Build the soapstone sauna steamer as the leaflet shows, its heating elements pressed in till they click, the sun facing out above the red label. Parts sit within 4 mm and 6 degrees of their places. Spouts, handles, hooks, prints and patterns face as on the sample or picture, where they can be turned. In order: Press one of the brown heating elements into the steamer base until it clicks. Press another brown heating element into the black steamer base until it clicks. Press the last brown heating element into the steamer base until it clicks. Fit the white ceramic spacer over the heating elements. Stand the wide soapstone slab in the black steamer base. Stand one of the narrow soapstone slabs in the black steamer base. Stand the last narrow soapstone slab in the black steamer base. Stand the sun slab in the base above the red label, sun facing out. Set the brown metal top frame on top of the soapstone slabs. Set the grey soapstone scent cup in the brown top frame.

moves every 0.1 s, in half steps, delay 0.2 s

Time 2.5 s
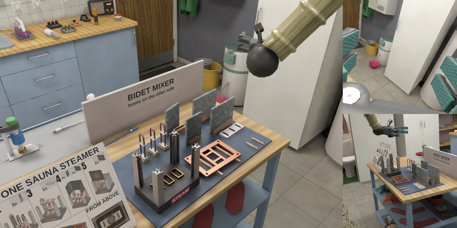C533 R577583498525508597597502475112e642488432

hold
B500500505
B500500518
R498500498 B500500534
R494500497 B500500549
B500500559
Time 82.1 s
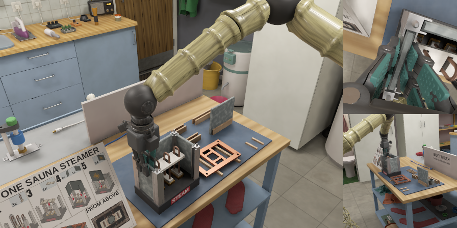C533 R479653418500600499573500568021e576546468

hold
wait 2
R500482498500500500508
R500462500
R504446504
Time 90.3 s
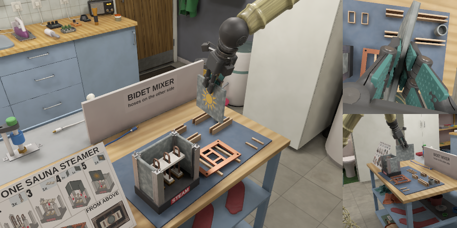C533 R533618483479592532584500555009e648505484

R480476456500462502500
R478478456500464502500
R481478454500464500500
R479478454500462500500
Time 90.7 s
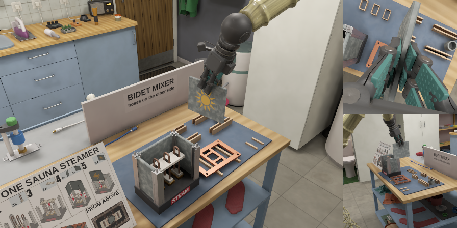C533 R529614474471592526567500574009e650507487

R479480454500462500500
R481480454498462500500
R481482452498462502500
R479482452500462502500
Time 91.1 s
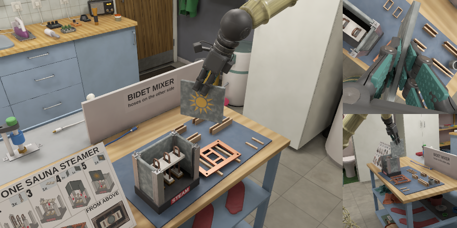C533 R524610465465592516543500590009e649511490

R479482454500462500500
R479482454500462500500
R479486454500464502500
R481488452500464502500
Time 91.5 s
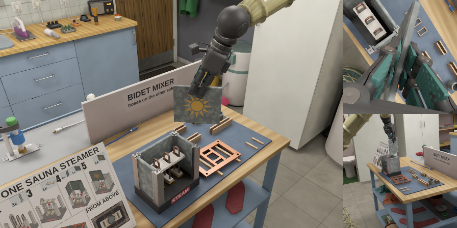C533 R518607453461592503511501599009e646516494

R481488452500462500500
R479490452500462500500
R479492452498464502500
R479494452498462502500
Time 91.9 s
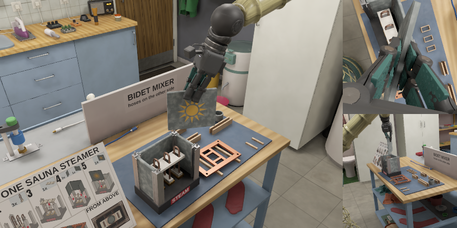C533 R514605443462592492482501598009e640522498

R479496452500462500500
R481502452500462500500
R481508454500464502500
R484516460500468502500
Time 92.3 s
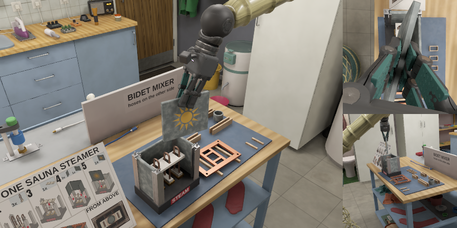C533 R509604434465592482457502590009e632529500

R487520471500474500500
R492526479500484500500
R497528488
R501516494
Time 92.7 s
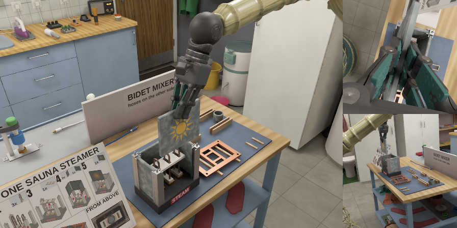C533 R504609424471592473434501575009e622536501

hold
hold
hold
hold
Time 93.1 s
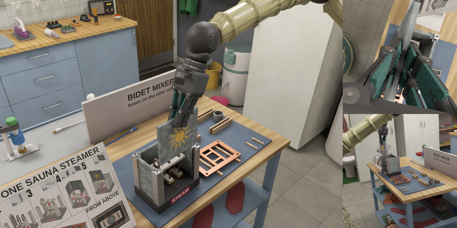C533 R504613422471592472432501573009e620538501

hold
R502494500
hold
R502494500
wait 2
R500506500
R498518500
R500520500
R500512500502502502500
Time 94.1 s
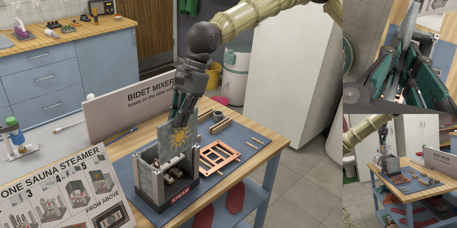C533 R504613422471592472432501573009e620538501

R502508500
R502510498500500500500
R502516500
R500518502
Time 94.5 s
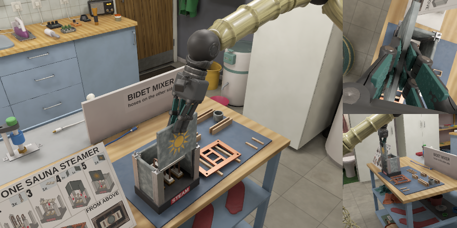C533 R503619422470591473433500574009e619539501

R502522500
R502526498
R500530498
R502534500
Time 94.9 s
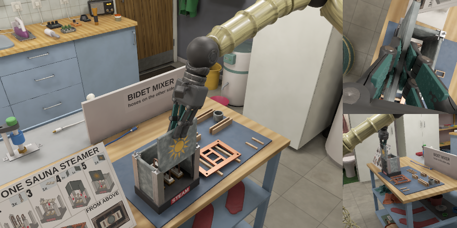C533 R503624422470592473432500574009e618542502

R502540500
R502546500
R500556500
R500562500e480518498
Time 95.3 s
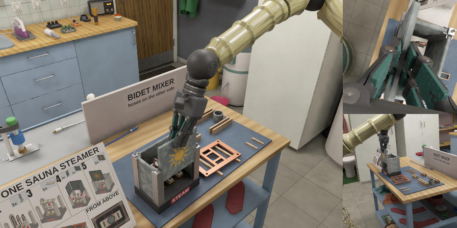C533 R503633422470591473432500574009e615545503

R502554500e482516496
R502544500e486516499
R502530500e488510497
R502518500e492508499
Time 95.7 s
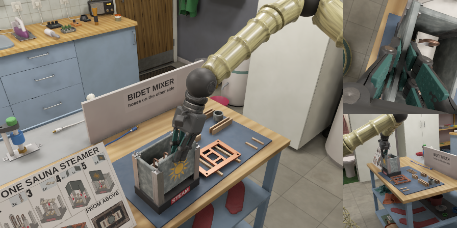C533 R503647422470592473432500574009e611549503

R500508500e496506500
R500506500
R502502500
hold
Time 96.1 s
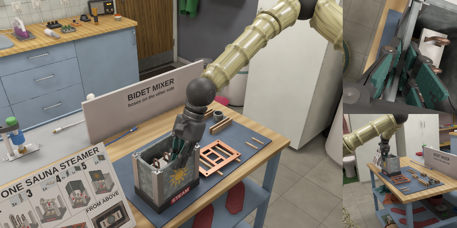C533 R503653422470592473432500574009e609552503

hold
R500502500500500500516
R500500500
R500498498
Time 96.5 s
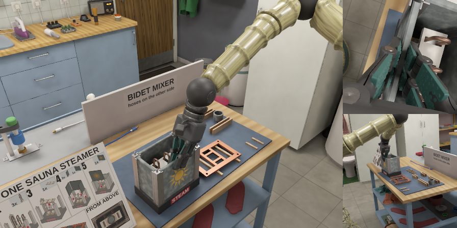C533 R503653422470592473432500574009e609552503

hold
hold
hold
hold
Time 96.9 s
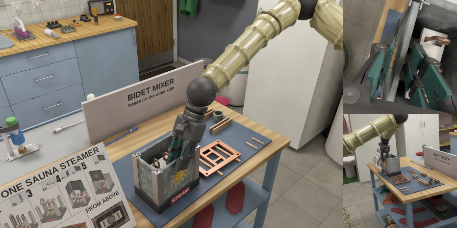C533 R503653422470591473432500574026e609552503

hold
hold
R500482500
R500462500
R502442500
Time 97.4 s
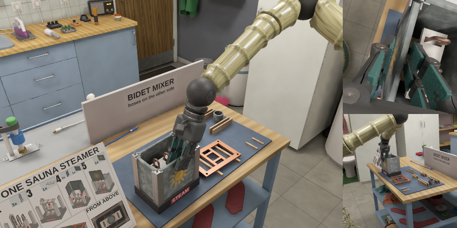C533 R503653422470591473432500574026e609552503

R504434504500502498500
R509440515500510498500
R515452526500518500540
R524466537500528500540
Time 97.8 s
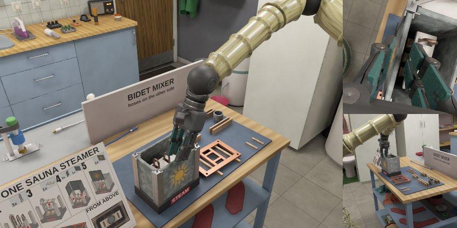C533 R504641423470592473433500574026e613547503

R531476547500534498540
R533486552500536498540
R533496554502538500519
R535504554502538498500
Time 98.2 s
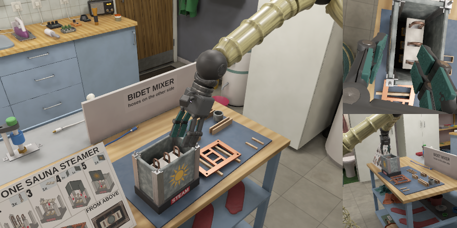C533 R509633430466592479449501586062e623538503

R535508554500536498500
R535516554500536498500
R533520552502538498500
R531524549502538498500
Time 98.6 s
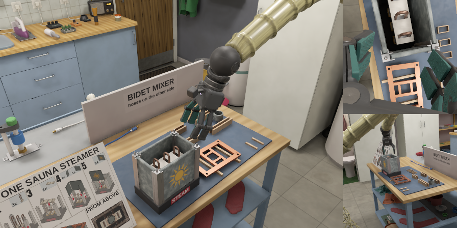C533 R517634442462592490475501597081e634531502

R530528545500536498500e513476487
R530534545500536498500
R528538545502536498500
R526542539502538498500
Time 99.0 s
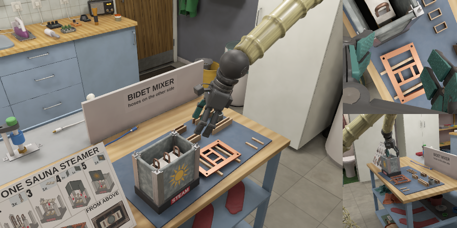C533 R524639453462592501504501600081e639526500

R524546537500538500500
R523550534500536500500
R519552530500536498500
R516554524500538498500
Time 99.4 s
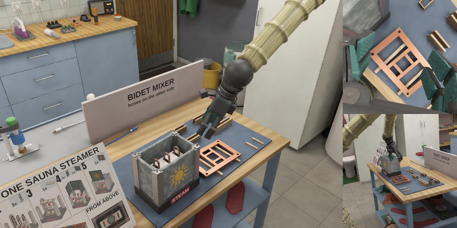C533 R530649462464593511532501595081e638524499

R514558522500538498500
R514560518500538500500
R511560515500536500500
R507560511500532498500
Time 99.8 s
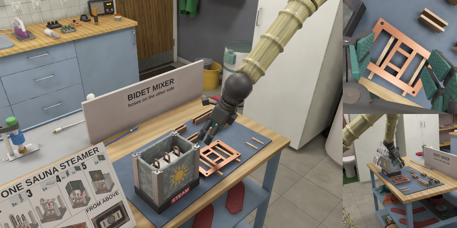C533 R534659468469593519555501584081e631527499

R503558506500528498500
R502548502500518500500
R502536502
R502520500
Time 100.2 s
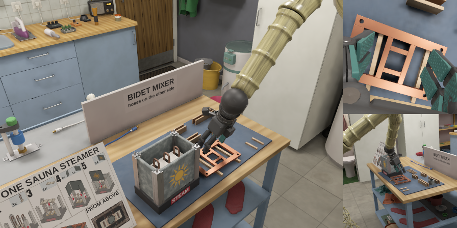C533 R536675471477594527576500565081e621534499

hold
hold
hold
R502512498
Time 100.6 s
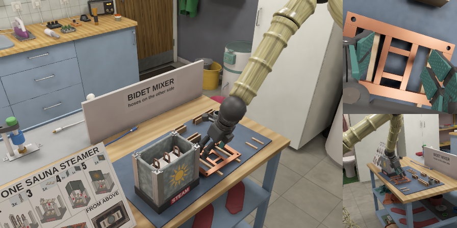C533 R537680471478594528578500563081e619538500

R504524498498500498500
R502526500
R500520500
R500510498
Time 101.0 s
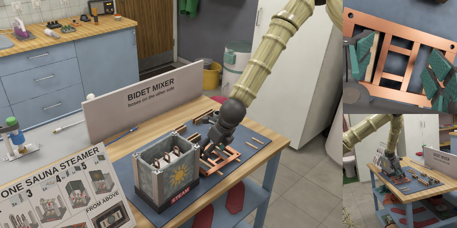C533 R537683471479594527578500563081e617540501

hold
R500500500
R500500500500500500460
R500500500500500500460
R500500500500500500460
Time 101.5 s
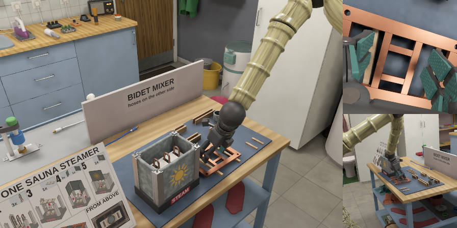C533 R537685471479594527578500563081e616542501

R500500500500500500460
R500500500500500500490
R500500500500500500490
R500500500500500500490
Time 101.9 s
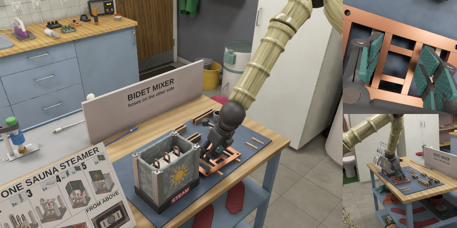C533 R537685471479594527578500563059e616542501

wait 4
R500482498
R500462498
R500438498
R500418498
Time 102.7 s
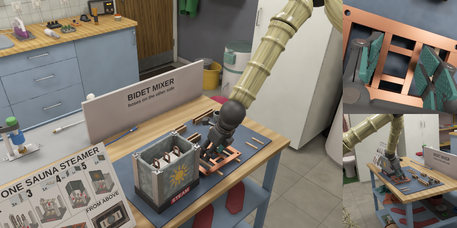C533 R537683471479594527578500563059e617541501

R500402500
R500396500
R498392498
R494392495
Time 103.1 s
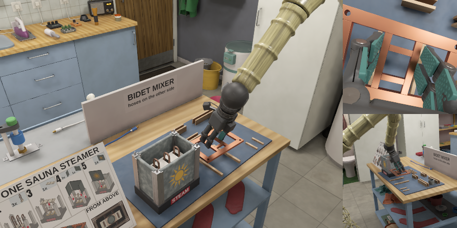C533 R537665471478594527578500563059e625530498

R485396486
R476402477
R461412466500498500500
R448424455
